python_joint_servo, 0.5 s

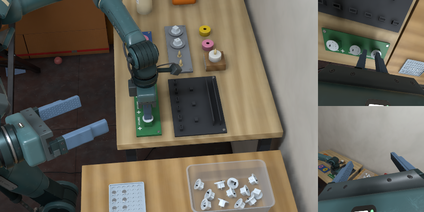R joints 55 74 -11 140 -104 50 15, 400 -185 1280, 81 58 -7, 56 -74 37, 110. L joints 79 48 -94 105 -100 80 67, 442 207 845, 0 -1 -100, 17 -99 1, 25. Torso joints 374. Base. Camera 592 -748 1946, -8 66 -75, 100 9 -3
right.servo_j([0.959, 1.294, -0.190, 2.445, -1.821, 0.874, 0.256])
right.gripper.move(0.110)
left.servo_j([1.377, 0.843, -1.633, 1.826, -1.747, 1.397, 1.172])
left.gripper.move(0.025)
torso.move(0.374)
base.move(0.000, 0.000, 0.000)

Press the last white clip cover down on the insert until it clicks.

right.servo_j([0.967, 1.290, -0.193, 2.442, -1.818, 0.879, 0.254])
left.servo_j([1.461, 1.008, -1.687, 2.208, -2.088, 1.390, 1.440])
left.gripper.move(0.083)
